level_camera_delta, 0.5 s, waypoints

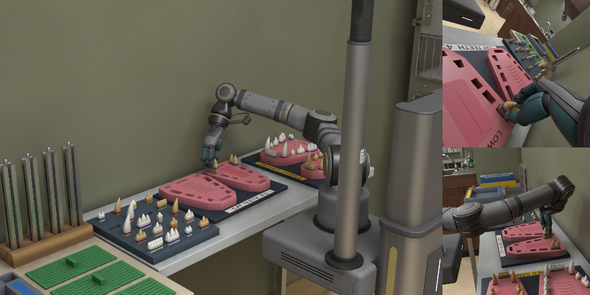R -26 739 1874, -1 100 3, -52 2 -86, 10, tips 13 27 105, 18 50 105, 3 50 106. Base. Camera 1605, 0 34 94, 100 0 0

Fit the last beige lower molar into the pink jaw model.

R500514500500500500490t499510497i500495498m500496498 B500500500
